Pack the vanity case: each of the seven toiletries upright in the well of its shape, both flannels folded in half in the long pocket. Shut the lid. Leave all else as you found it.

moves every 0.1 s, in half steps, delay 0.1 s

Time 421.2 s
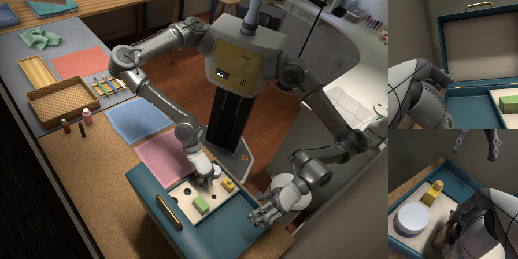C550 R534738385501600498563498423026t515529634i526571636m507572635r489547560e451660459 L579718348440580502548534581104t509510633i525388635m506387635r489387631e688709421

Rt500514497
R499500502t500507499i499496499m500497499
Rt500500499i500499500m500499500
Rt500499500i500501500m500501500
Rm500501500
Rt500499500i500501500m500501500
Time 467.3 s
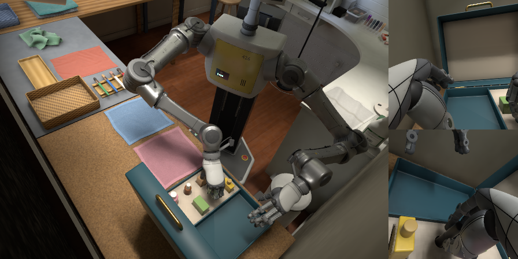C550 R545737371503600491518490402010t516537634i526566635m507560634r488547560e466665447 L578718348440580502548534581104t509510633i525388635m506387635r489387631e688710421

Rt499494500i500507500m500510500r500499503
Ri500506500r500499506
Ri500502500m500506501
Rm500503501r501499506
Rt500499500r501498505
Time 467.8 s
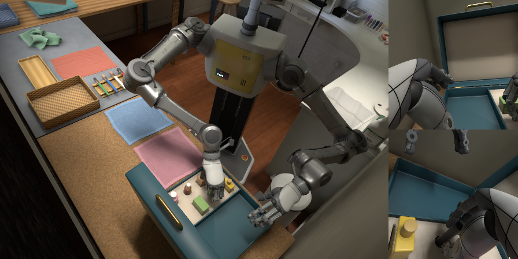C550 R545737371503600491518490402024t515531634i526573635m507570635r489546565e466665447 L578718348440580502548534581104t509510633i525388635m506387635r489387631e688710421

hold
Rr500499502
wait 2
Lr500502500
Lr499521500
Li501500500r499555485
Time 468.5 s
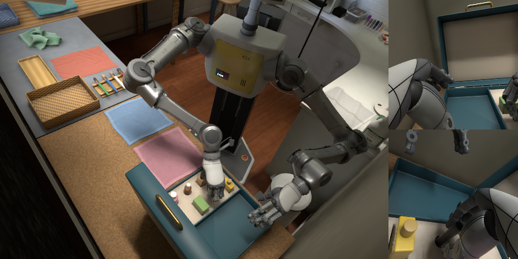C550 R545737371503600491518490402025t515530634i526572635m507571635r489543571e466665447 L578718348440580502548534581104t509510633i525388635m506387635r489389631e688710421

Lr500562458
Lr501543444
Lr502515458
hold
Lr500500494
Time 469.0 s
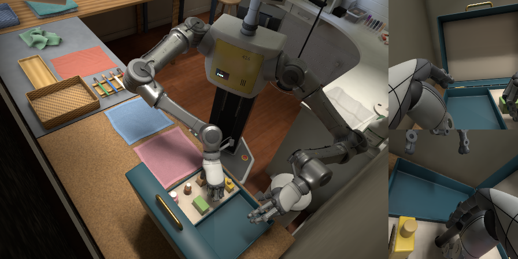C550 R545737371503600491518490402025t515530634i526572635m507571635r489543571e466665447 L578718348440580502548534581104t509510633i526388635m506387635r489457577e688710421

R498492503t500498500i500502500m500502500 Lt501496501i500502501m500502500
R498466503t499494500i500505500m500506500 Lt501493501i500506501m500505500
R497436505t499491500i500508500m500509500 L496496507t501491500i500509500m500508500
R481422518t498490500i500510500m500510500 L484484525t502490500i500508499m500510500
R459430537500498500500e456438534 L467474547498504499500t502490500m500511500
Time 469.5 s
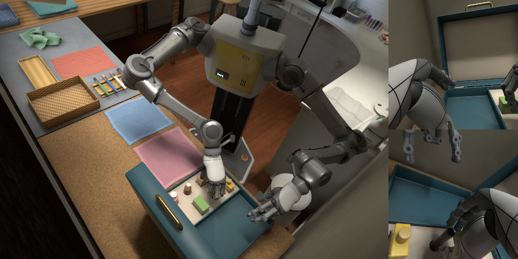C550 R545729371503599490518490402039t514523634i526578635m507579635r489543571e465661448 L578718349440580502548534581090t510501634i526397637m506394635r489457571e688710421

R434452557500496500500 L447476573495512497500t502490500i500505499m500511500
R419476569502492501500 L435486589493520496500t502490500i500507500m500511500
R413494574504490501500 L428496596490526493500t502489500i500510500m500511500
R413498574504490501500e423482581 L428500596490530493500t501496500i500511500m500506500
R413502574503490502500e427482586 L429502597491534492500t500497500i500506500m500505500
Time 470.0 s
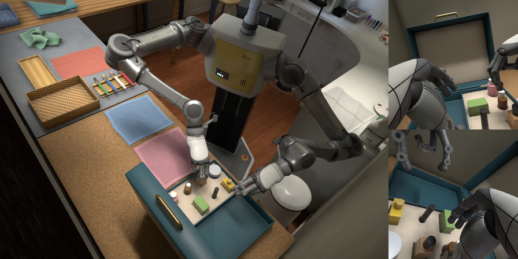C550 R527720386503600491523491403049t513518634i526584635m507583635r489543571e449651462 L563714369443582505560537571059t513485634i526408635m506412635r489457571e684713419

R412502576503488502500e432482592 L430502595489536491500t500498500i500505500m500504500
R414502577503488502500e440482595 L428502596487538491500t500497500i500502500m500502500
R412504576504488501500e447478599 L429502594487538491500t501482497i499510499m500509498r500499498
R413504574504486501500e456472600 L432502592488538492500t500499500i500502500m500501500r500499500
R413502574504486501500 L435504589489538491500
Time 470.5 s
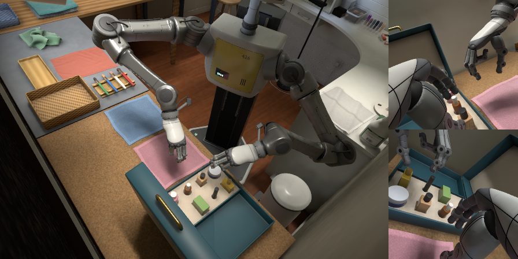C550 R507721403502600493532492406049t513518634i526584635m507583635r489543571e432647486 L548715391452587512580538547046t514479634i525417635m506417635r489457571e673714410

R415500576503486502500 L436504587489538491500
R412502576503486502500 L436502587488540490500
R412502576503486502500 L437502585487540491500
R413502574504486501500e497452592 L436500583487538491500
R415502576504486501500e506444585 L438502584489538491500
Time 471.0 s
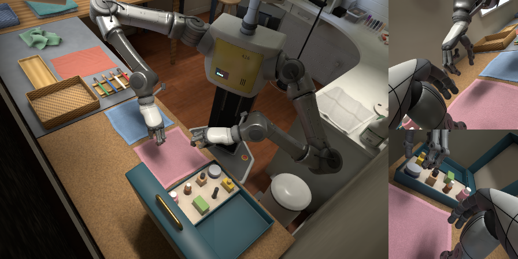C550 R483721424502600495545495411049t513518634i526584635m507583635r489543571e425639513 L530717415466593516594533510049t513482634i525417635m506417635r489456571e654713398

R413500574503488502500e513442578 L438502584489538491500
R413500574503488502500e514462574 L440504585488538492500
R414500573505488503500e509482578 L440502585487538491500
R416502574505488503500e506500578 L439502586487538491500
R416502574503488502500e506510575 L436502587488536492500
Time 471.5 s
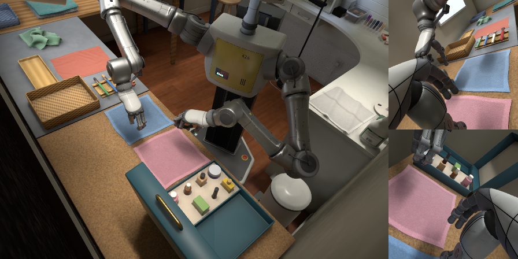C550 R461722442501600498554497416049t513518634i526584635m507583635r489543571e427629536 L514719436480597515594524475049t513482634i525417635m506417635r489456571e626710390

R417506575503490502500e507516569 L435502589488536492500
R420510572503492502500 L435502591488538492500
R432520560504494501500 L436502594488536492500
R449528545504494501500 L432504596488536492500
R474522526 L432504596488534492500
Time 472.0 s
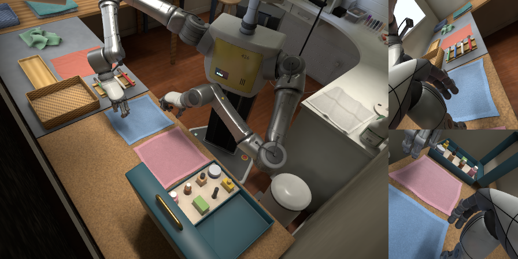C550 R442724458501600499560498420049t513518634i526584635m507583635r489543571e429633554 L499720457491599510583513446049t513482634i525417635m506417635r489456571e593701390

L432504596490532493500
L434508598492530495500e383474565
R503496499 L436514594492526497500
L446522579494520498500
L459528559496512499500
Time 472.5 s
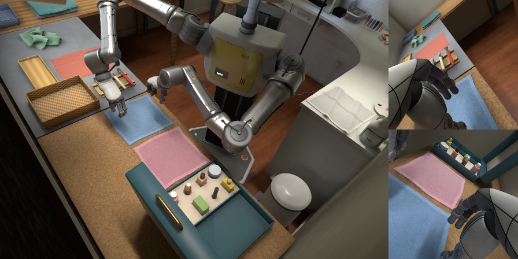C550 R439727461501600500561500421049t513518634i526584635m507583635r489543571e428634555 L480723483500600501564501423049t513482634i525417635m506417635r489456571e561693404

L476520532
hold
hold
hold
hold
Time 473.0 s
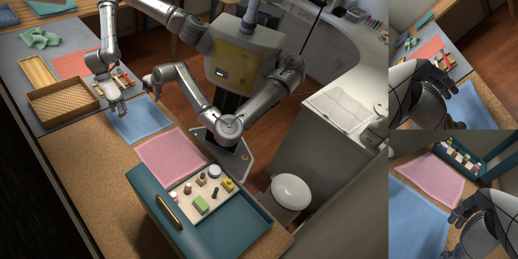C550 R439727461500600500561500421049t513518634i526584635m507583635r489543571e428634555 L475727489500600499561500421049t513482634i525417635m506417635r489456571e554693411

hold
R504498501 L504498501
R507498500 L506498499
hold
hold
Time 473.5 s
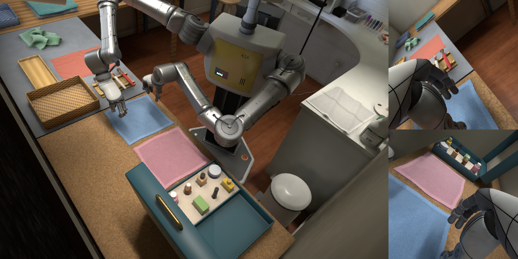C550 R439727461501600500561500421049t513518634i526584635m507583635r489543571e428634555 L476727489500600500561500421049t513482634i525417635m506417635r489456571e554693411

hold
R503514502499500502500 L504518501
R503532502 L504538501
R504552501 L504556501
R504562501 L504564501
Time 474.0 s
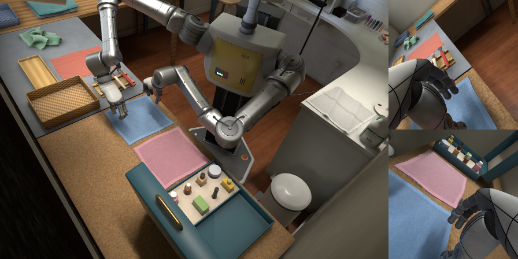C550 R439732461500600500561500421049t513518634i526584635m507583635r489543571e428635553 L476732489500600500561500421049t513482634i525417635m506417635r489456571e555695411

R506564502 L504564501500502500500
R505556503e489514462 L504558501
R503544502 L504546501
R503534499499502502500 L504536501
R504530501 L503528499
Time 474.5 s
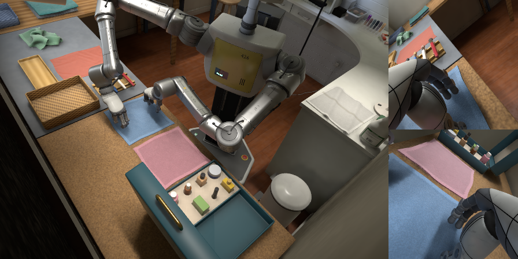C550 R440747461500600500561500421049t513518634i526584635m507583635r489543571e425638545 L476747489500600500560500420049t513482634i525417635m506417635r489456571e558704413

R504526501 L502526501
R503516502 L503518502
hold
Lm501499500
Rm500501500
Rt500503500i500498500m500499500 Lt500499500i500501500m501501500
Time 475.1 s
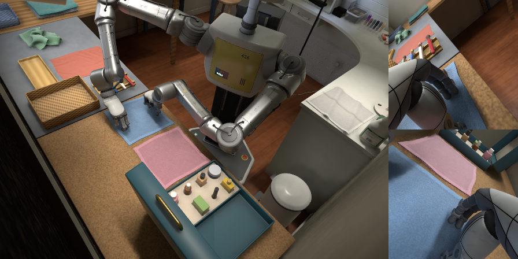C550 R440751461500600499560500420049t513518634i526583635m507583635r489543571e424640542 L476751489500600500560500420049t513482634i525417635m506417635r489456571e559706414

Rt501506500i500495500m500495500 Lt501495500i500504500m500504500
Rt501505500
Rt501505500i499495500 Li500504500m500504500
Rt501505500i499495500m500495500 Lt501495500i500505500m500504500
Ri499494500m500495500 Lm500505500
Rt501505500i500494500m500495500 Lt501495500i500505500
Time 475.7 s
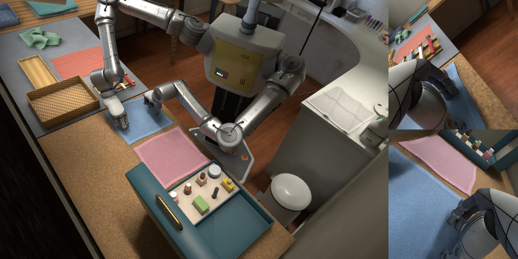C550 R440751461500600499560500420043t514521634i526581636m507579635r489543571e424640542 L476751489500600500560500420045t514480634i525419635m507419635r489456571e559706414

Rt501505500i500493500m500495500 Lt501495500i500505500m500505500
Rt501506500i500493500m500495500 Lt501495500i500505500m500505500
Rt501506500i500492500m500494500 Lt501495500i500506500m500505500
Rt501506500i499496499m500494500 Lt501495500i500507500m500506500
Rt501506500m500494500 Lt501494499i500507499m500506499
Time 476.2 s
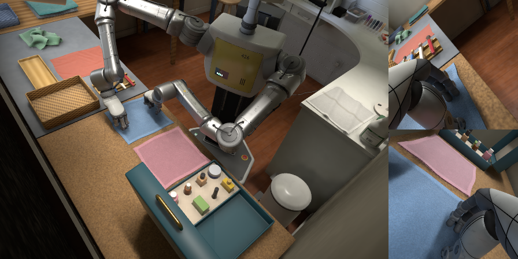C550 R440751461500600499560499420033t514526635i526576637m507573636r489543571e424640542 L476751489500600500560500420037t514475635i525421636m507423636r489456571e559706414

Rt501506500m500494500 Lt501494499i500508499m500504499
Rt501507499m500493499 Lt501494500i500508499m500501499
Rt501508499m500493499 L504502498t501496500
Rt501508499m500493499 Lt501496500i500501500
Rm500494499 Lt501494500
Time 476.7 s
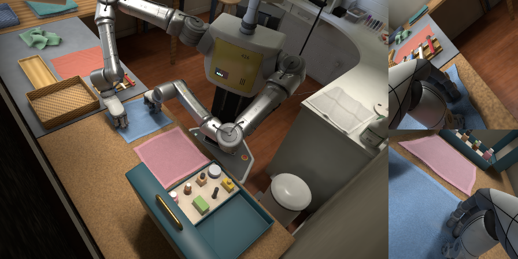C550 R440751461500600499560500420023t515531635i526575636m507565636r489543571e424640542 L476751489500600500560500420029t515471635i526427636m507425635r489456571e559706414

Rt501506499m500493499
Rt501506500 Lt501494499
Rm499493500 Lt501492499
Rt501506500m499498499
Rt501508499
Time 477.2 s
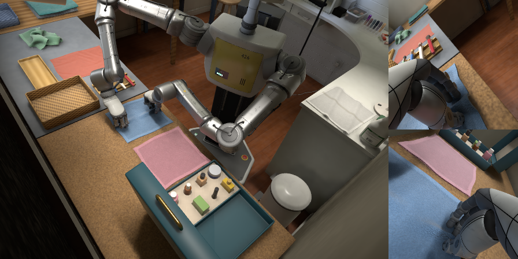C550 R440751461500600499560500420016t516536635i525573635m508561636r489543571e424640542 L476751489500600500560500420027t515468635i526426636m507425635r489456571e559706414

Rt501508499 Lt501494499
Rt501504499m500497499
Rt501508497i500497499m500495498 Lt501494499
Rt501512496i500495499m500493497r500500497
Rt502515495i499494499m499492497 Lt501495500
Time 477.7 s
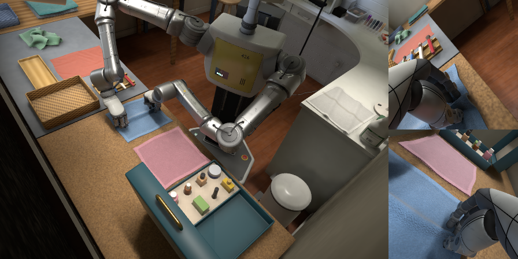C550 R440751461500600499560500420011t517539635i525573635m507560636r489543571e424640542 L476751489500600500560500420021t516462635i526426636m507425635r489456571e559706414

Rt501512496r500500497
Rt501511496r500500497 Lt501495499
Rt501511496r500500497 Lt501493499
Rt501510497r500500497
Rt501510497r500501497
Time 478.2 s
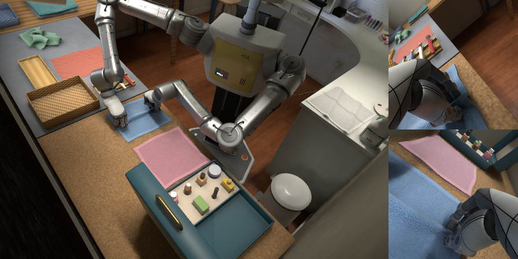C550 R440751461500600499561500420004t517544634i525568635m507560636r489543565e424640542 L476751489500600500560500420017t517459635i526426636m507425635r489456571e559706414

Rt501510497r500501497 Lt501497499i500504499
Rt501510497r500501497 Lt501492497i499506498m500503499r500500499
Rt501510497r500501498 Lt501487496i499509498m500506499r500500497
Rt501510496 Lt501486495m499506498
Rt501511496i500498499r500502499 Lt501490497r500500497
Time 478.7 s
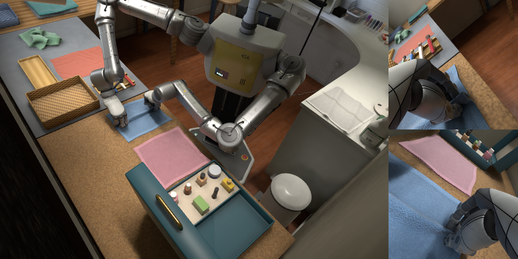C550 R440751461500600499561500420004t517544634i525568635m507560636r489545561e424640542 L476751489500600500560500420006t518452633i525431635m507428634r489456569e559706414

Rt501511496 Lt500494497r500500497
Rt501511497m500492497 Lt500494498r500500497
Rt501510497 Lt500494498r500499497
Rt501511496 Lt500494498r500499497
Rt501510496 Lt500494498r500499497
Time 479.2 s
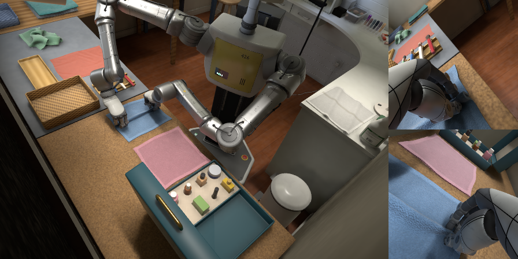C550 R440751461500600499560500420003t517544634i525567634m507560636r489547560e424640542 L476751489500600500560500420003t519450633i525431635m506430634r489455564e559706414

Rt501510496 Lt500494498m500502500r500499497
Rt501511496 Lt500494498i499505499
Rt501511496 Lt500494498r500499498
R502500501t501511496 Lt500494498
Rt501511496 Lt500494498
Rt501511496 Lt500493497m500503499
Rt501511496 L503500499t500493497
Rt501511496 Lt500493497
Rt501511496 Lt500493498i500506499
R502498501t501511496 Lt500493498
Rt501511496 Lt500493497
Rt501511496 Lt500493497
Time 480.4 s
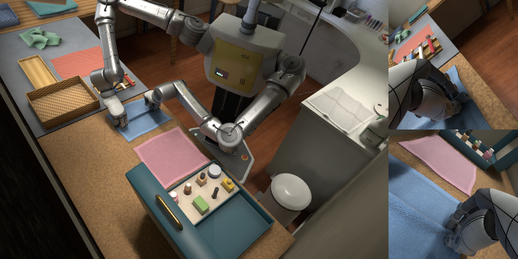C550 R440751461500600499560500420003t517544634i525567634m507560636r489547560e424640542 L476751489500600500560500420003t519450633i526431635m506430634r489454560e559706414

Rt501511496 Lt500493497
Rt501511496 L503498499t500493497i499506498
Rt501511496 Lt500492497
Rt501511496 Lt500492497
Rt501511496 L503500502t500493497
R503496502t501511496 L503496502t500493497
R503480502t501511496 L502480501t500493497
R503462502t501511496 L502462501t500493498
R504444501t501511496 L502446501500498500500t500493498
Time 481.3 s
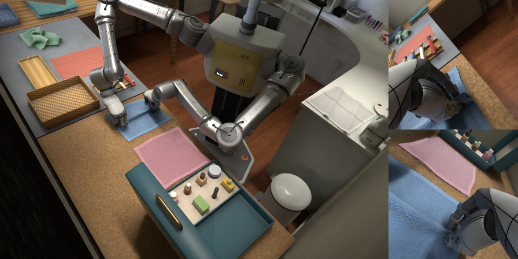C550 R440750461500600500560500420003t517544634i525567634m507560636r489547560e424639543 L476750489500600500560500420002t519450633i526432635m506431634r489454560e558706414

R504436501t501511496 L504438501500496500500t500492498
R504426501t501511496 L503426499500492500500t500493497
R504418501t501511496e514480533 L502418501500488500500t500493497
R504408501t501511496 L502408501500484500500t500493497
R504402501t501511496 L502402501500480500500t500493497
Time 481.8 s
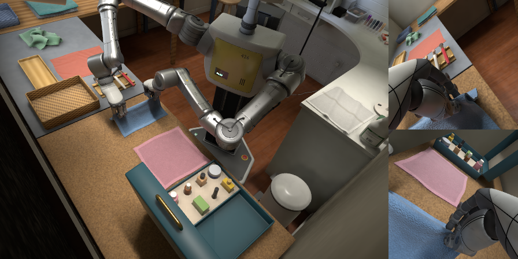C550 R440731461499600499560500420003t517544634i525567634m507560636r489547560e428635553 L476731489500600500566500425002t519449633i526432635m506431634r489454560e556697411

R503400502t501511496 L503400502500478500500t500493497
R502400501t501511496 L503400502500478500500t500493497
R502402501t501511496 L502402501500478500500t500493497m500502500
R503404499t501511496 L502406501500478500500t500493497
R504414501t501511496 L502416501500482500500t500493498e487424494
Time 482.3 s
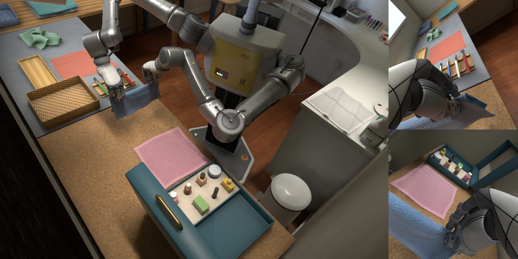C550 R440706461499600499560500420003t517544634i525567634m507560636r489547560e432633563 L476706489500600500579500439002t519449633i526432635m506431634r489454560e552684410

R504430501t501511496 L504430501500486500500t500493497e495424489
R503460499t501511496 L503458499500492500500t500493497e495448497
R503484499t501511496 L503484499500496500500t500493497
Rt501511496 Lt500493497
Rt501511496 Lt500493497
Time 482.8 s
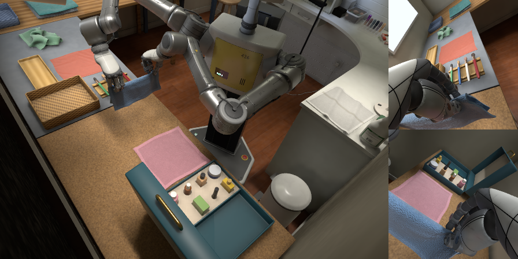C550 R440694461500600500560500420003t517544634i525567634m507560636r489547560e433632565 L476694489500600500584500446002t519449633i526432635m506432634r489454560e550671409

Rt501511496 L503500502t500493497
Rt501511496 Lt500493497
Rt501511496 L505500503t500493497
R504498501t501511496 Lt500493497
Rt501511496 Lt500493497
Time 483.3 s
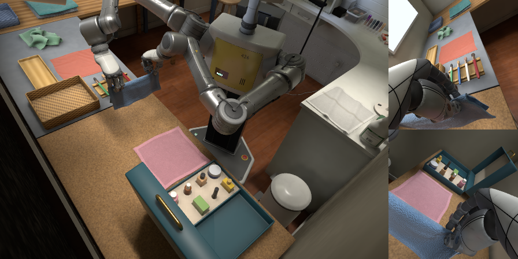C550 R440694461500600500560500420003t517544634i525567634m507560636r489547560e433632565 L476694489500600500584500446002t519450633i526432635m506432634r489454560e550671409

Rt501511496 Lt500492497
Rt501511496 Lt500492497
Rt501511496 Lt500492497
Rt501511496 Lt500493497
Rt501511496 Lt500493497
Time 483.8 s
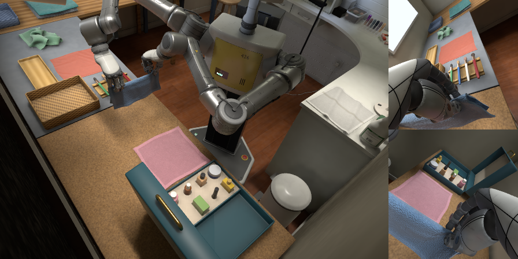C550 R440694461500600500560500420003t517544634i525567634m507560636r489547560e433632565 L476694489500600500584500446002t519450633i526432635m506432634r489454560e550671409

Rt501511496 Lt500493497
Rt501511496 Lt500492497
Rt501511496 Lt500492497
Rt501511496 Lt500492497
Rt501511496 Lt500492497
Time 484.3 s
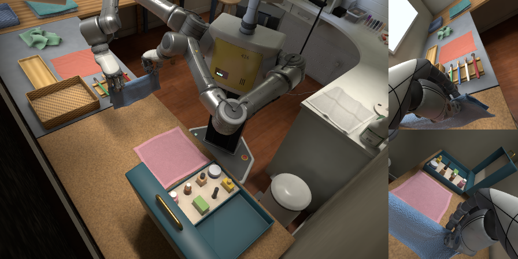C550 R440694461500600500560500420003t517544634i525567634m507560636r489547560e433632565 L476694489500600500584500446002t519450633i526432635m506432634r489454560e550671409

Rt501511496 Lt500493497 B500500502
Rt501511496 Lt500493497 B498500514
Rt501511496 Lt500493497 B494500532
Rt501511496 Lt500492497 B491500549
Rt501511496 Lt500492497 B490500558
